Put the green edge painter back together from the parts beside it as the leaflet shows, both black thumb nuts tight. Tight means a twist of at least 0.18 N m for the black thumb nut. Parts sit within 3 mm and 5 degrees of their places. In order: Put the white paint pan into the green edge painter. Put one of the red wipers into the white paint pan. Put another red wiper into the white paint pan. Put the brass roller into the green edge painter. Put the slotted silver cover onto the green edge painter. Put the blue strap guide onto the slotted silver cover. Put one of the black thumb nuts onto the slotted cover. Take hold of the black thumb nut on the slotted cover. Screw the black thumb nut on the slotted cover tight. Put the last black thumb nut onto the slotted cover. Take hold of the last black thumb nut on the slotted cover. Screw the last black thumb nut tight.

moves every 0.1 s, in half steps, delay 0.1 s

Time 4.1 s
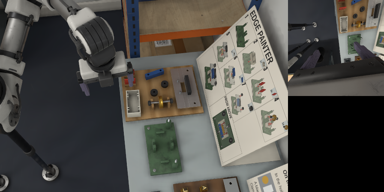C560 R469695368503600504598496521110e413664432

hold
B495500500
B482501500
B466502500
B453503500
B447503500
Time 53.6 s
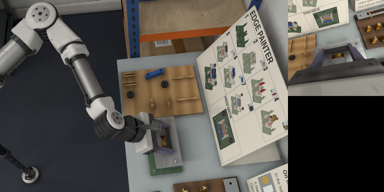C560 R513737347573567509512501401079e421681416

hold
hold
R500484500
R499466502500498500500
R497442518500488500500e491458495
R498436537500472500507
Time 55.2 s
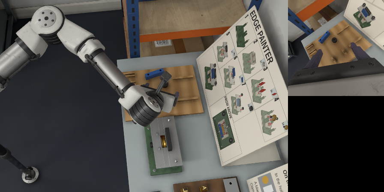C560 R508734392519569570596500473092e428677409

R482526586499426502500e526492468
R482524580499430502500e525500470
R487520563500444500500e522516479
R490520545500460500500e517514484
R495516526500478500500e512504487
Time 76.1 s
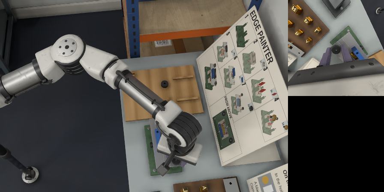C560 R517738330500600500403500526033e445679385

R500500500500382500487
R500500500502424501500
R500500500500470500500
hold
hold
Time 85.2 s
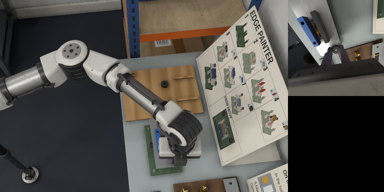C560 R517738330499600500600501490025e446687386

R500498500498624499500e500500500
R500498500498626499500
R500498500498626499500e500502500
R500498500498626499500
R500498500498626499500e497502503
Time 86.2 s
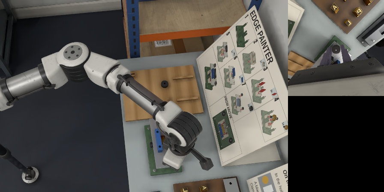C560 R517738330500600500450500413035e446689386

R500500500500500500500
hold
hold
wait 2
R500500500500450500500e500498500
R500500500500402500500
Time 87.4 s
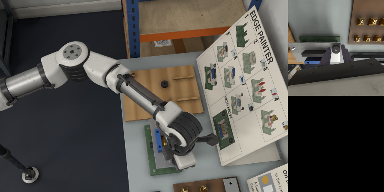C560 R517738330499600501544501410033e446688386

R500500500502376501500
R500500500502376501500e501492498
R500502500502374501500
R500500500500374500500e500490500
R501500498500374500500
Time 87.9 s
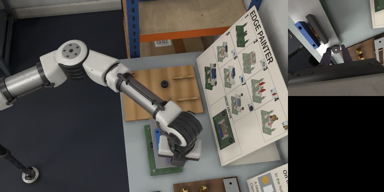C560 R517738330499600500600501500033e446686386

R500498500502374501500e498490499
R500500500502374501500
R500500500502376501500e498490499
R500500500500376500500
R500500500500374500500e498488501
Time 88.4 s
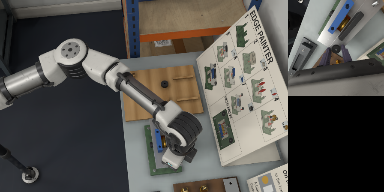C560 R517738330500600500545500589033e446685386

R500500500500374500500
R500500500502374501500e499486498
R500500500502374501500
R500500500500376500500e498488499
R500500500500376500500
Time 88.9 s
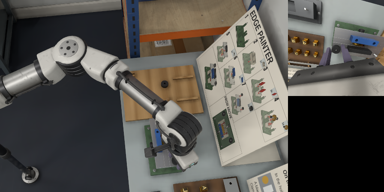C560 R517738330500600500440500580033e445682385

R499500502500374500500e499482498
R500500500500374500500
R500500500502374501500e497482495
R498500499502382501487
R500500500500424500500
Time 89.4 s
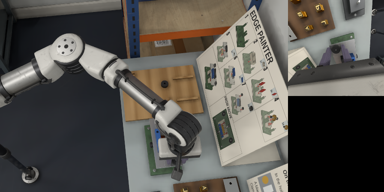C560 R517738330500600500402500482033e445678385

R500500500500470500500
R500500500
R500500500500508500500
R500500500498550499500e499502504
R500500500498596499494
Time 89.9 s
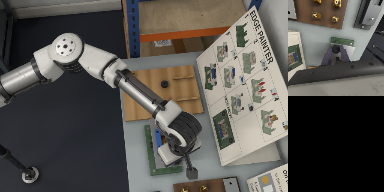C560 R517738330500600500412500452025e444678385

R500500500500620500500e501512502
R500500500500624500500
R500500500498626499500e501512502
R500500500498626499500
R500498500498626499500e501510502
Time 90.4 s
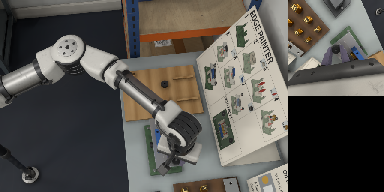C560 R517738330500600500411500545025e445681385

R500498500498624499500
R500498500498624499500e502508501
R500498500498626499500
R500498500498626499500e499508502
R500498500498626499500
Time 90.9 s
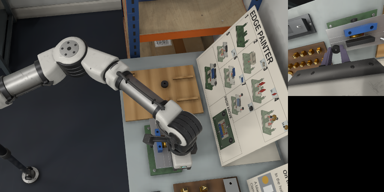C560 R517738330499600500501500600025e445684386

R500498500498626499500e502506499
R500498500498626499500
R500498500498626499500e500502500
R500498500498626499500
R500498500498624499500
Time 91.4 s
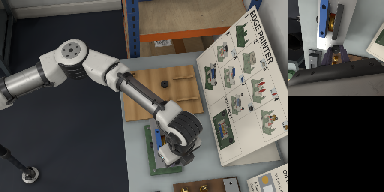C560 R517738330499600500590501544025e446686386

R500498500498624499500e502506499
R500498500498626499500
R500498500498626499500e500500500
R500498500498626499500
R500498500499626498500e499500502
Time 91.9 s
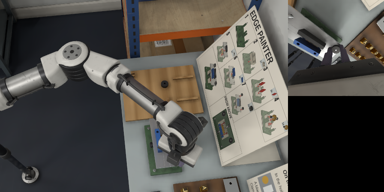C560 R517738330499600500580501439025e446688386

R500498500499626498500
R500498500498626499500
R500498500498626499500e499504502
R500498500498616499510
R500498500500576500508
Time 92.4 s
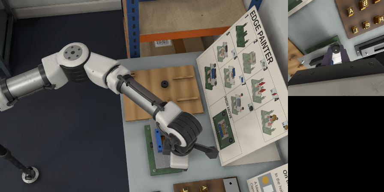C560 R517738330500600500481500402025e446689386

hold
R500498500500506500500
hold
hold
hold
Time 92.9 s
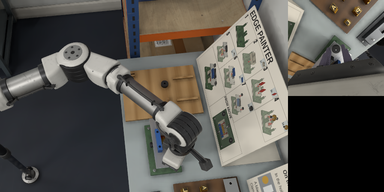C560 R517738330500600501449500414033e446689386

hold
R500500500500450500500e500496500
R500500500500402500500
R500500500500376500500e500492500
R500502500502374501500
R500500500502374501500e498490499
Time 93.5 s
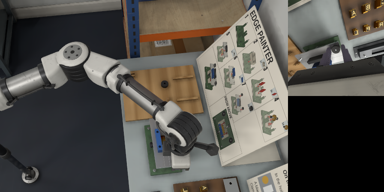C560 R517738330500600500513500401033e446689386

R498500499500376500500
R500498500500374500500e500492500
R500500500502374501500
R500500500502374501500e501492498
R500500500502376501500
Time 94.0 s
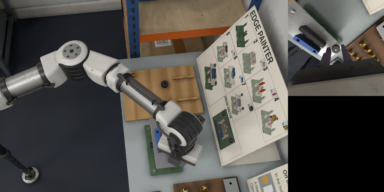C560 R517738330499600500594501467033e446687386

R500498500500376500500e498488501
R500500500500374500500
R500500500502374501500
R500500500502374501500e498490499
R500500500500374500500
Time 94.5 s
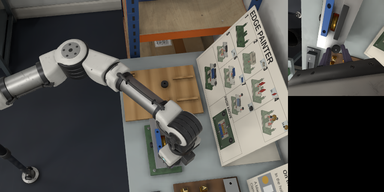C560 R517738330499600500572500570033e446686386

R500500500500374500500e498488501
R500500500500376500500
R500500500502376501500e499486498
R500500500502374501500
R500500500500374500500e498488499
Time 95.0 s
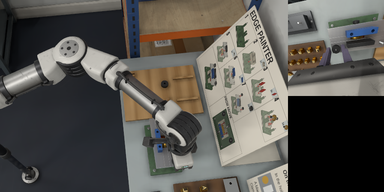C560 R517738330500600500470500595033e445683386

R500500500500374500500
R500500500500374500500e498486499
R500500500500374500500
R500500500500376500500e499484498
R499500502502376501500
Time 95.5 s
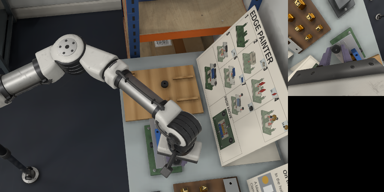C560 R517738330500600500401500515033e445680385

R500500500502382501481e497484495
R501500498500424500500
R500500500500470500500
hold
hold
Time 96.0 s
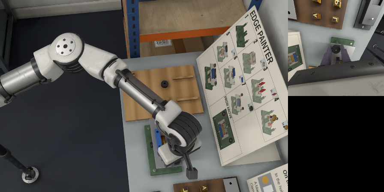C560 R517738330500600500413500451025e444677385

R500500500500500500500
R500500500500508500500
R500500500500548500500
R500500500498592499500e501510504
R500500500498616499500
R500500500498620499500e504512501
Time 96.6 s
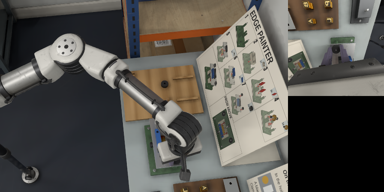C560 R517738330500600500402500480025e445679385

R500500500498620499500
R500500500498622499500e504510499
R500500500498622499500
R500500500498622499500e502510501
R500500500498620499500
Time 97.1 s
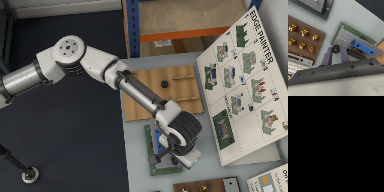C560 R517738330500600500436500576025e445682386

R500500500498622499500e502508501
R500498500498622499500
R500498500498622499500e502510501
R500498500498622499500e499508502
R500498500498622499500
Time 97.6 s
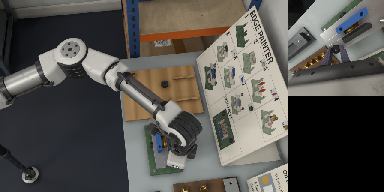C560 R517738330499600500536500593025e446685386

R500498500498620499500e499506502
R500498500498620499500
R500498500498622501500e503504497
R500498500498622501500
R500498500498622499500e502504499
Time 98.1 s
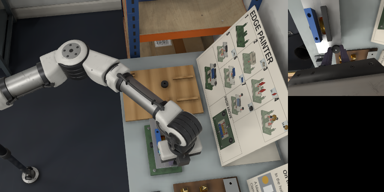C560 R517738330499600500599501513025e446687386

R500498500498622499500
R500498500500622500500e501502498
R500498500498618499500
R500498500498600499500e500498500
R500498500498578499500
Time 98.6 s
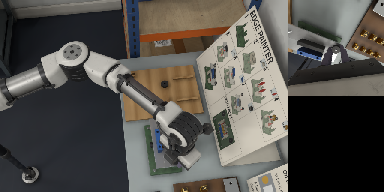C560 R517738330499600500560501420026e446688386

R498500499500564500500
R498500499500556500500
R500500500500538500500
R500500500
hold
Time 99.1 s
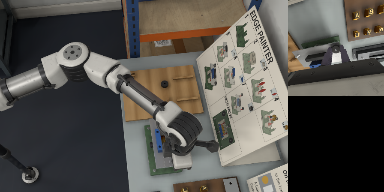C560 R517738330499600500511500401025e446689386

hold
R500500500500524500500
R500500500500544500500e500498500
R500500500500536500500
hold
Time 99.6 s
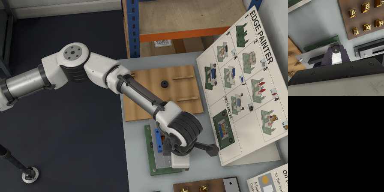C560 R517738330499600500495500400025e446689386

hold
hold
R500500500500500500510
R500500500500500500508
hold
hold
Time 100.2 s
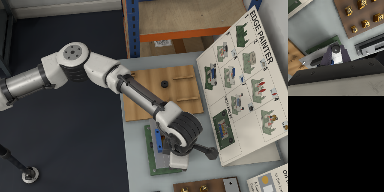C560 R517738330499600501488500401034e446689386

hold
hold
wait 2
R500500500500500500482
hold
hold
